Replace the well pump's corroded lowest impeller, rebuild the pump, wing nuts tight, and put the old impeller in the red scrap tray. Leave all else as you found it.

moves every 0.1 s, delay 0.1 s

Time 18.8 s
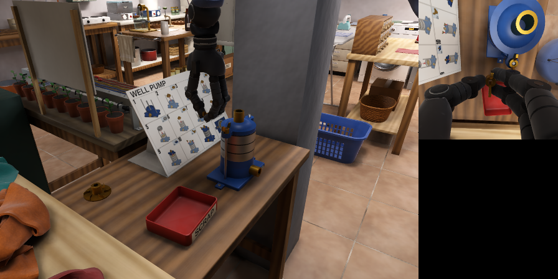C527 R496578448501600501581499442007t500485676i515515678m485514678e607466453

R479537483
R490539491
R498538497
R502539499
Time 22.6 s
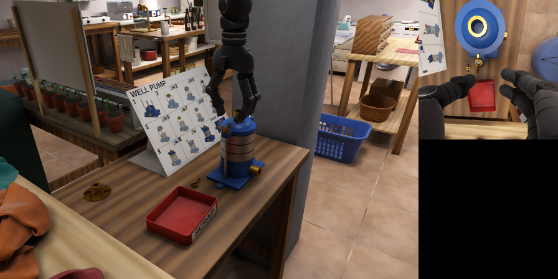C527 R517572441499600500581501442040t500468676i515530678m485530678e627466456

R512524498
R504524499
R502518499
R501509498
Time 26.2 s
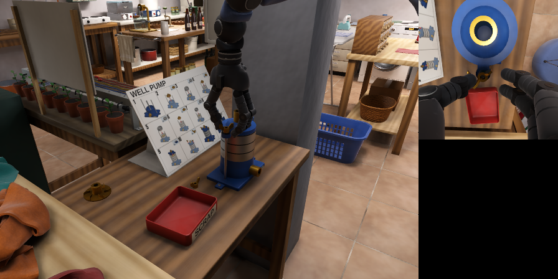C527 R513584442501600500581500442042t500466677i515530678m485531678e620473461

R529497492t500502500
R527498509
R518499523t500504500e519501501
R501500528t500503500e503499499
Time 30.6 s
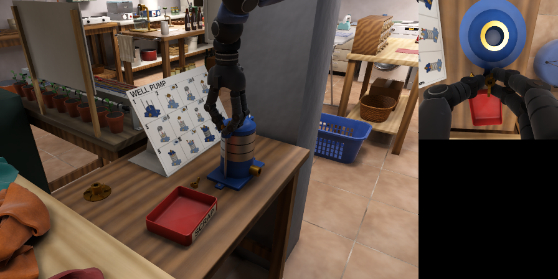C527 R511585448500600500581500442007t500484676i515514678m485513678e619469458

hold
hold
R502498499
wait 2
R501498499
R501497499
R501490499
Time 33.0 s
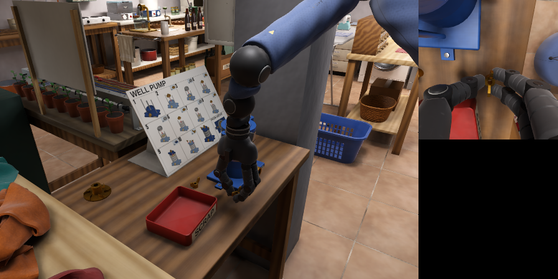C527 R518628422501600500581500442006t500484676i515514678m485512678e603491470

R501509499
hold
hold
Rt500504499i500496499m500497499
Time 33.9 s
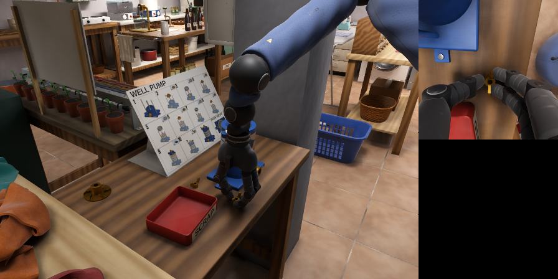C527 R518629422500600500581500442012t500481677i515517678m485515678e603492470

R501469500t500492500i500509500m500510500
R501457501t500498500i500503500m500504500
R502450502t500493500i500508500m500509500
R502448505t500491500i500509500m500509500e521473486
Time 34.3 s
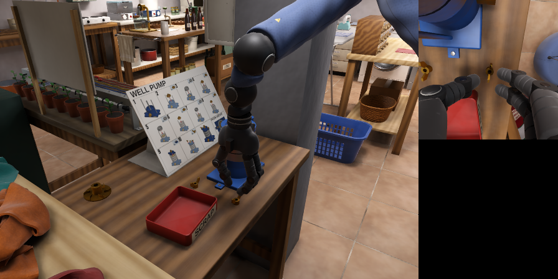C527 R519612423500600500581500442027t500474677i515524678m485524678e610483467

R501448510e521473485
R502449514e522476486
R503452518m500502500
R503454523
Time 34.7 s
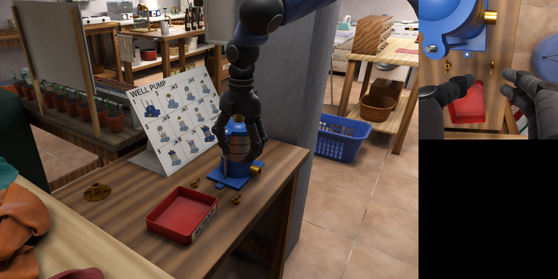C527 R519590429500600500581500442044t500466677i515533678m485532678e621471460

R503457529
R504461534
R505467539
R505474543
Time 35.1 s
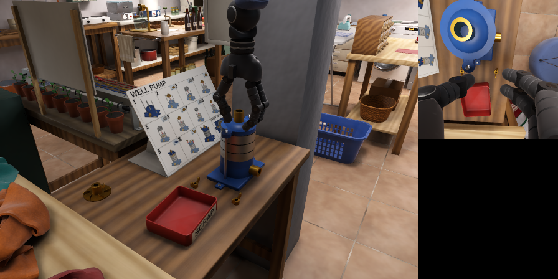C527 R520574444500600499581500442044t500466677i515533678m485532678e630464454

R505484544
R505495540
R503507526
R502517512
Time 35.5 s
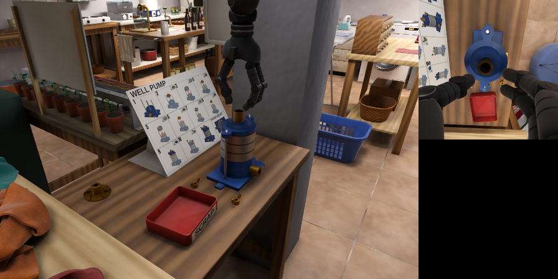C527 R522571460500600499581500442044t500466677i515533678m485532678e632463454

R502523504
R502523500
R501517499
R501509499
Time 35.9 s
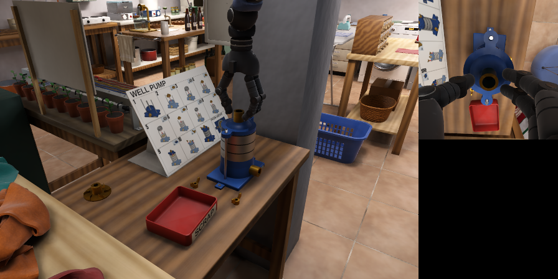C527 R522580462500600500581500442044t500466677i515533678m485532678e631467457

R501503499
hold
hold
Rt500504500i500495500m500495500
Rt500512500i500488500m500488500
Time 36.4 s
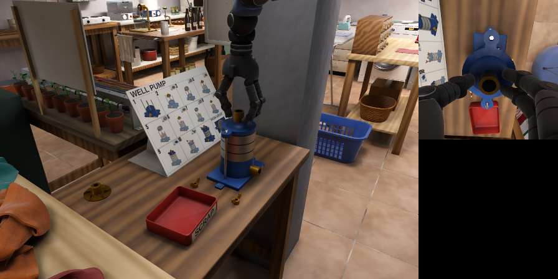C527 R522582462500600500581500442044t500466677i515533678m485532678e631468458

Rt500512500i500488500m500488500
Rt500512500i500487500m500488500
Rt500503499i500498499m500498499
Rt500512495i500491496m500493497
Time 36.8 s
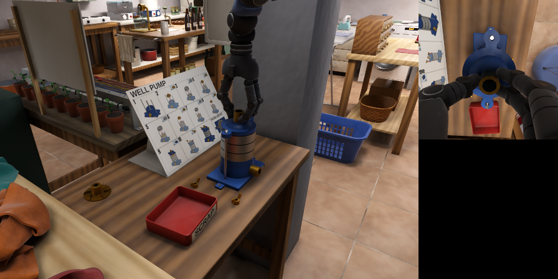C527 R522582462500600500581500442023t500476678i515522679m485521679e630468458

Rt500522489i500484492m500486493
Rt500526487i500480491m500482492
Rt500525488i500481492
R502497498t500526488i500479492m500481493
hold
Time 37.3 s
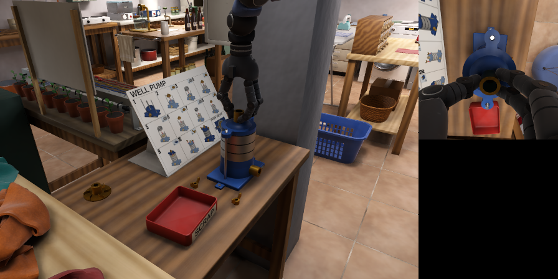C527 R522583462500600500581500442020t500478676i515521677m485519677e630468458

Rm500482493
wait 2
R501494499
R501490499
R502483499
R502475499
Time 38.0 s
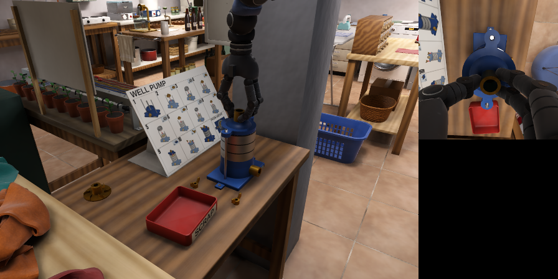C527 R522580462500600500581500442020t500478676i515521678m485519677e631467457

R500471498
R497468497e495487489
R487475493e484490491
R476484487e473494494
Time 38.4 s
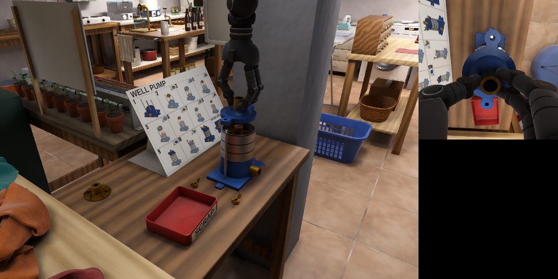C527 R519570460500600500581500442019t500478676i515521678m485519677e630462453

R464493482e462499496
R457498478e455502496
R455503477e453505496
R456506477e453507496
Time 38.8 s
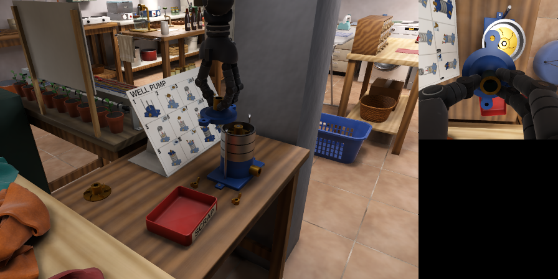C527 R504570453501600500581500442019t500478676i515521678m485519677e616461451

R457509477e453508495
R458511478e454509494
R458515478e454512494
R460518479e455513493
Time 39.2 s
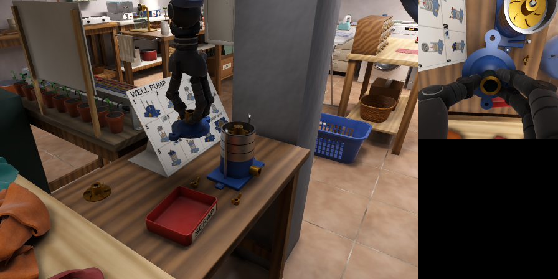C527 R482578442501600500581499442019t500478676i515521678m485519677e591464446

R461522480e456515492
R463524481e457517492
R466528482e459519493
R469531484e461521494
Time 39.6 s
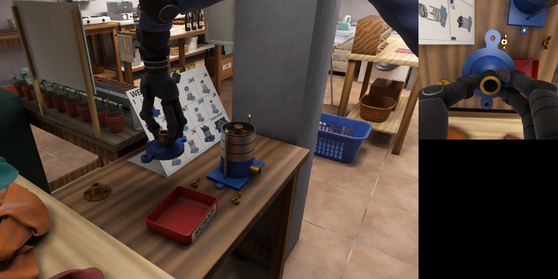C527 R465591434501600500581499442019t500478676i515521678m485519677e572470442

R473536486e464524496
R478539488e468526499
R485541492e473526502
R492539495i500477491e478525504
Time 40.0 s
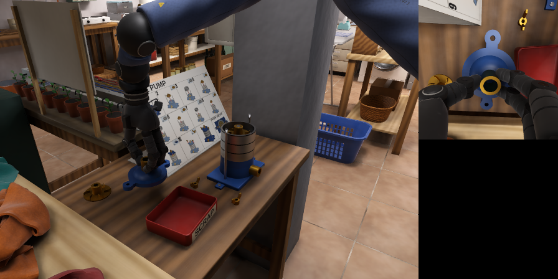C527 R455607429501600500581499442019t500478676i515521678m485519677e561477440

R497529498e486520505
R501519499e491516505
R502509499e494511503
R502503499e495508502
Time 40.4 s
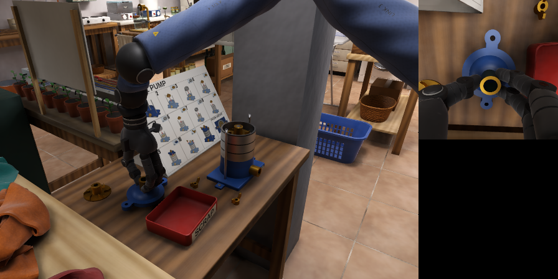C527 R453622428501600500581500442019t500478676i515521678m485519677e554486442

R501498500e495505500
Re495504499
hold
R501496499
R501499499t500519492i500483493m500486495
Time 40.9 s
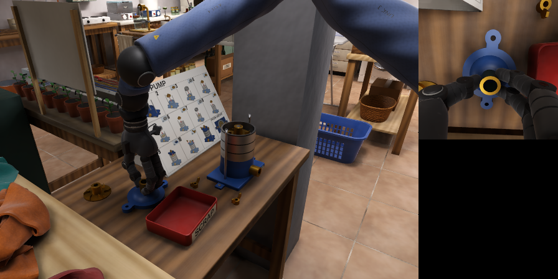C527 R453623429500600500581500442019t500478676i515521678m485519677e554486442

Rt500507498i500494498m500495499
R502497499t500499500i500501500m500501500
R502497500t500498500i500502500m500502500
R501495500t500498499i500503500m500503500
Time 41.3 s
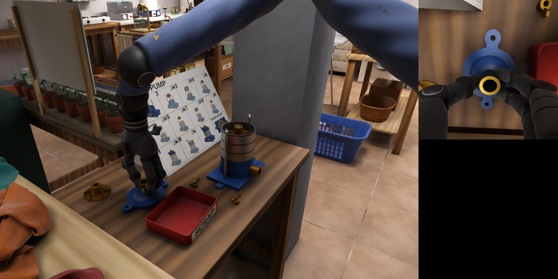C527 R453623428500600500581500442022t500476676i515522678m485520678e554486442

R501491499t500497499i500504500m500504500
R501484499t500491500i500510500m500511500
R502472500i500508500
R503461501t500496501i500504500m500505500
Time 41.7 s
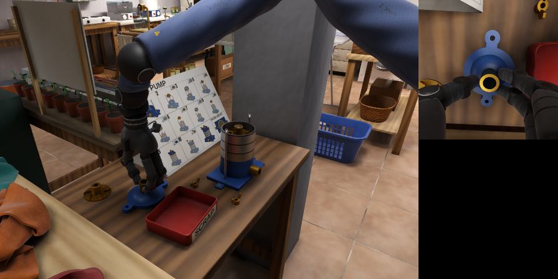C527 R453618428500600500581500442037t500470676i515530678m485528678e556483441

R510455503t500491501i500508500m500509500
R518455507t500484500i500516500m500516500
R526458511t500477500i500523500m500523500
R533463515t500474500i500526500m500526500
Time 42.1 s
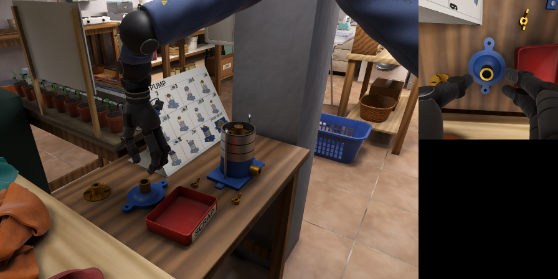C527 R458599431499600500581501442063t500456677i515542678m485542678e568474442

R538469516t500476500i500524500m500525500
R541473517
R543477519
R544480520
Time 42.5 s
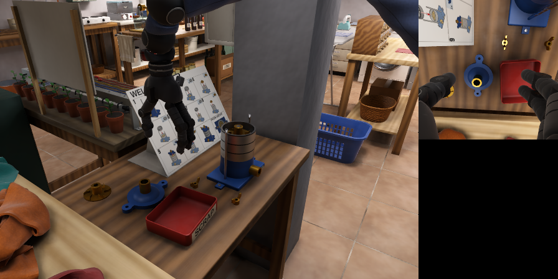C527 R474587438499600500581501442117t500430677i515569679m485569678e587469449

R545483520
R546486520
R547489520e539495508
R547491521
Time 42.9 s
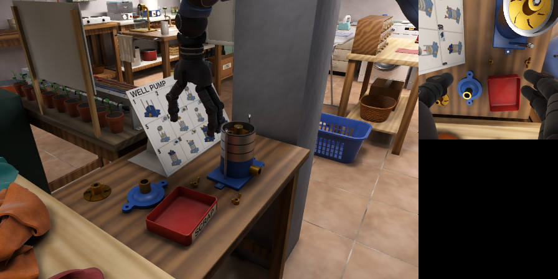C527 R494580448499600500581501442119t500428677i515570678m485570678e607467454

R548495521
R547500520
R543506519
R538512517
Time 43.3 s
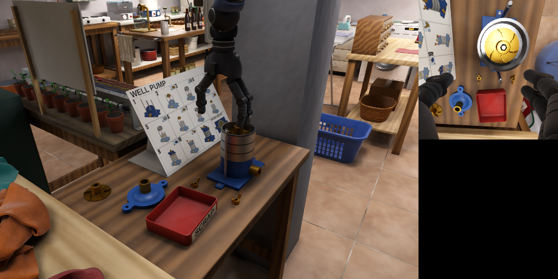C527 R514579457499600500581501442119t500428677i515570678m485570678e626467457

R525520511
R512526505
R504527501
R501523499
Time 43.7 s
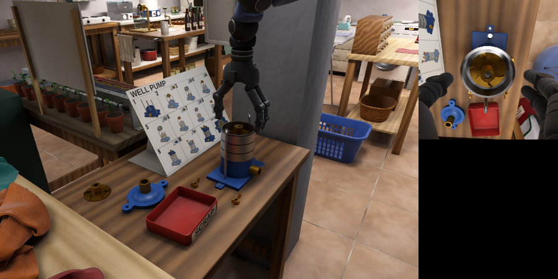C527 R522588461500600500581500442119t500428677i515570678m485570678e630471460

R501516498
R502509499
R501502499
R501499499
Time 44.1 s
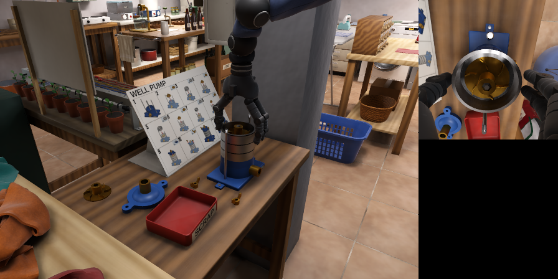C527 R523596461500600500581500442119t500428677i515570678m485570678e629474463

hold
Rt500506500i500497500m500496500
Rt500514500i500489500m500488500
Rt500512500m500488500
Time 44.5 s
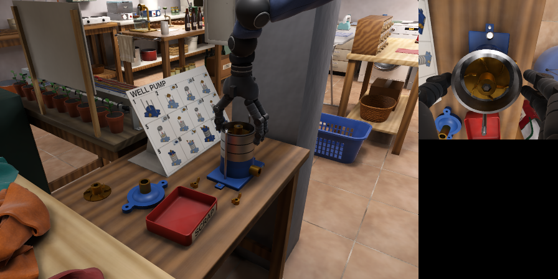C527 R523596461500600500581500442110t500434677i515566678m485566678e629475463

Rt500496500i500489500m500488500
Rt500494500i500497500m500497500
Rt500507501i500494500m500493500
Rt500522500i500486500m500486500
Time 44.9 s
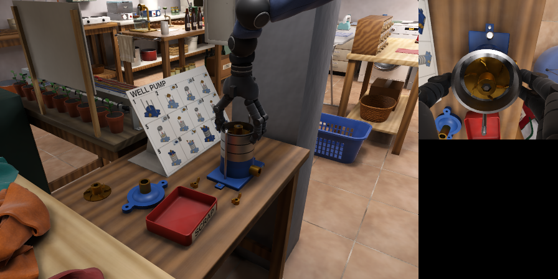C527 R523596461500600500581500442103t500432677i515558678m485558678e629475463

Rt500532499i500479499m500478499
Rt500529499i500478499
Rt500533497i500473497m500473497
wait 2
R501490499
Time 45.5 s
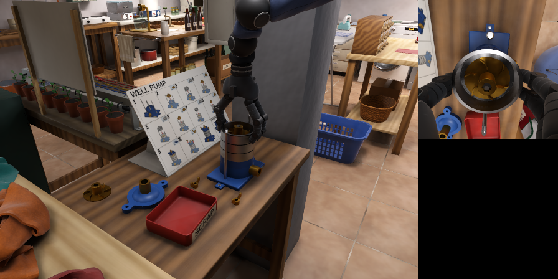C527 R523596461500600500581500442098t500436677i515557678m485557678e629475463

R501480499
R501467499
R502458499
R503456500
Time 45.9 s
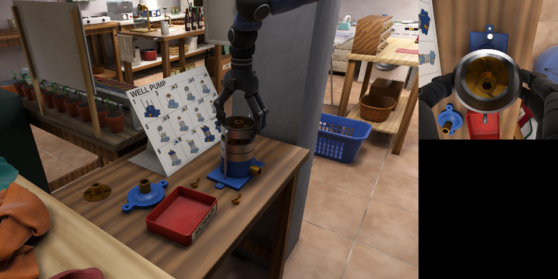C527 R523587461500600500581500442098t500436677i515557678m485556678e631469459

R507462504
R519471512
R531477521e526490490
R540486527e531494492
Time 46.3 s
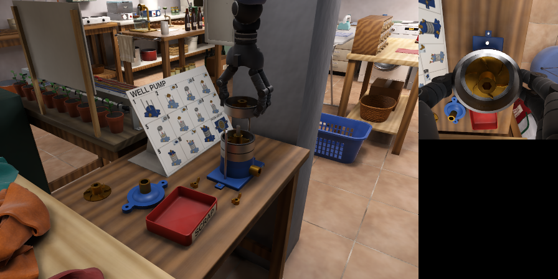C527 R528573465500600500581500442098t500436677i515557678m485557678e640463454

R543497528e531500496
R541511528e528507502
R537521525e523511506
R532532521e517515510
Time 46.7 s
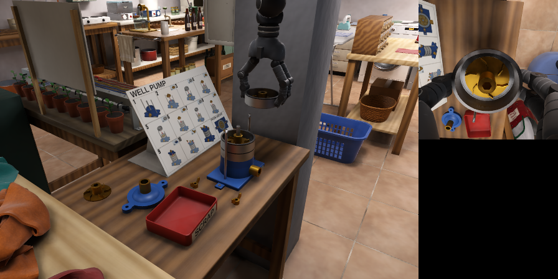C527 R544574476499600500581500442098t500436677i515557678m485557678e651464453

R526538518e512518513
R521543514e506521516
R516546509e502522517
R512548506
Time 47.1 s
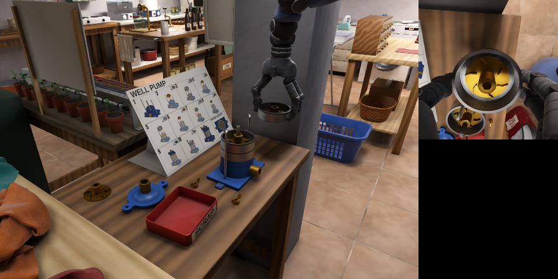C527 R555591485500600499581500442098t500436677i515557678m485556678e659471458

R508549504
R505548503
R504547501
R503539500
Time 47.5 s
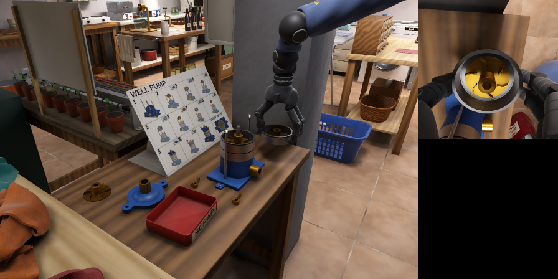C527 R560616488500600500581500442098t500436677i515557678m485556678e657483466

R501528499
R500516499
R500507498
R501501499
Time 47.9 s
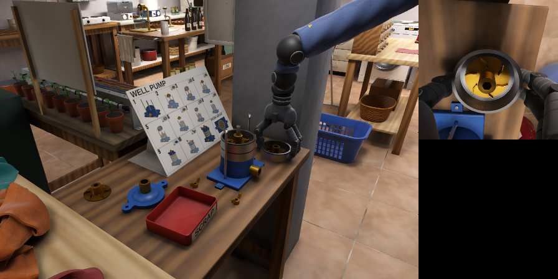C527 R560629488500600500581500442098t500436677i515557678m485557678e655487469

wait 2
R500501499t500517500i500487500m500487500
R500500499t500499500i500499500m500499500
R500499499t500499500i500501500m500501500
R500498500t500498500i500503500m500503500
R500492500t500497500i500503500m500503500
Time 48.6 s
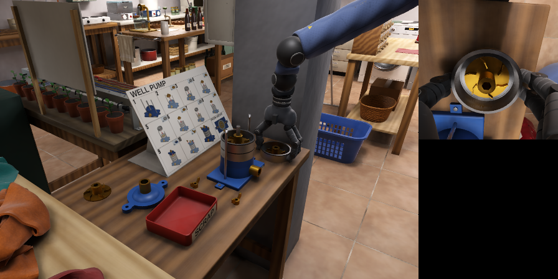C527 R560629488500600500581500442103t500433677i515559678m485558678e655487469

R500485499t500494500i500508500m500509500
R501472498t500494500i500511500m500514500
R499462497t500497500i500508500m500510500e506489492
R491457493m500504500
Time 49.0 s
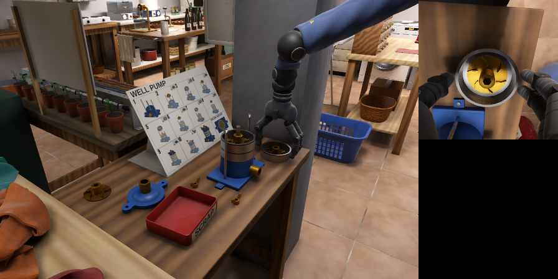C527 R560620488500600500581500442119t500427677i515568678m485570678e658482466

R482458487
R474462481
R468466477
R465471474
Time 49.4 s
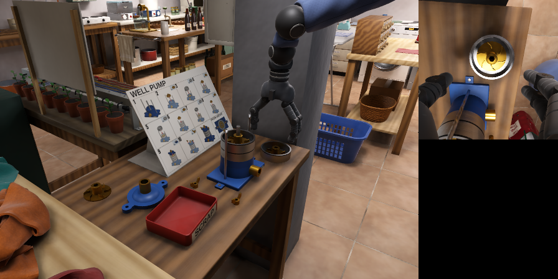C527 R553605483500600501581501442121t500428677i515570678m485571678e655478463

R463475472
R461479471
R462483472t500501500
R463489473
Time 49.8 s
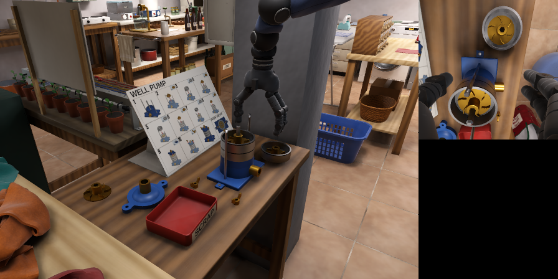C527 R535593470500600501581500442121t500428677i515570678m485571678e639474463

R468497476
R479507484
R490516492
R498525497
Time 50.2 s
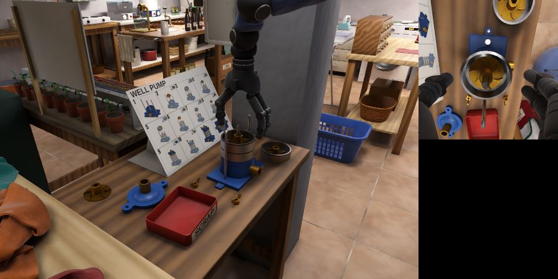C527 R523594462501600500581500442120t500428677i515570678m485571678e629477465

R501532498
R502531499
R501525499
R501515499
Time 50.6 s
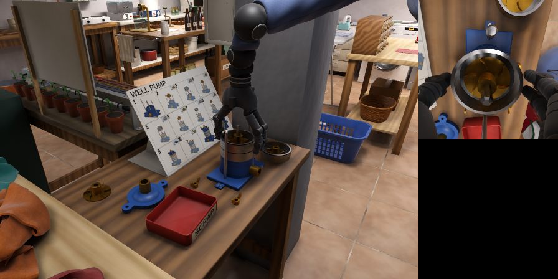C527 R523606461500600500581500442120t500428677i515570678m485571678e627483469

R502508499
R502503500
hold
hold
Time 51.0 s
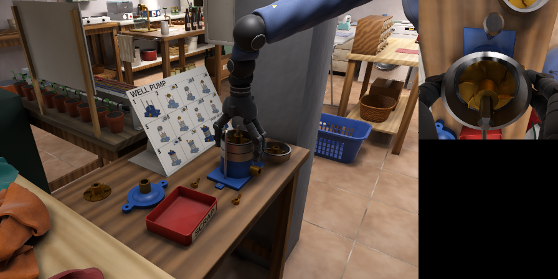C527 R523611461500600500581500442120t500428677i515570678m485571678e626485470

Rt500504500i500497500m500496500
Rt500512500i500489500m500488500
Ri500489500
Rt500505500i500489500m500488500
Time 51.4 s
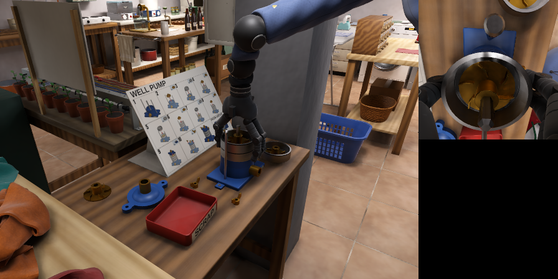C527 R522611461500600500581500442104t500435677i515561678m485562678e626485470

Rt500494500i500489500m500489500
Rt500506501i500493500m500494500
Rt500520501i500486500m500488500
R500498499t500533498i500482499m500483499
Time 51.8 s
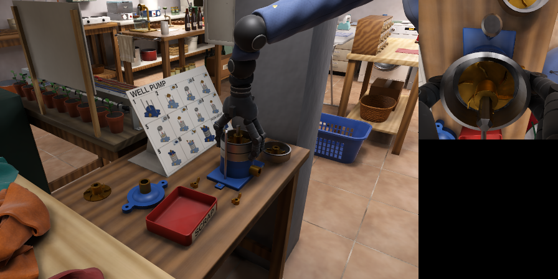C527 R523611461500600500581500442100t500434677i515557678m485557678e626485470

Rt500531498i500481499m500482499
Rt500535496i500475497m500476497
Rm500476498
hold
Rt500533497i500474498m500475498
hold
R501495499
R501491499
